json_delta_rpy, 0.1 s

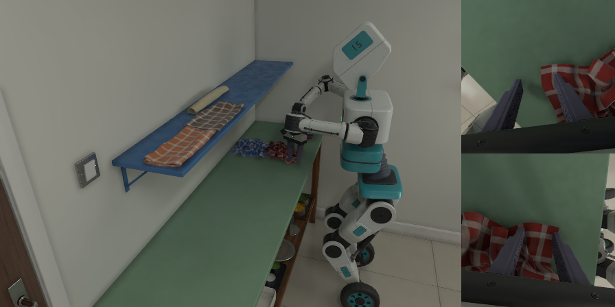R 378 -227 17, 0 0 -100, -95 30 1, 47. L 379 -62 27, 0 0 -100, 82 -57 0, 54. Base. Camera 207 1810 999, 25 -86 -44, -96 -26 -4

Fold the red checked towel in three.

{"left": {"position": {"x": 7.6, "y": -5.3, "z": 0.5}}}
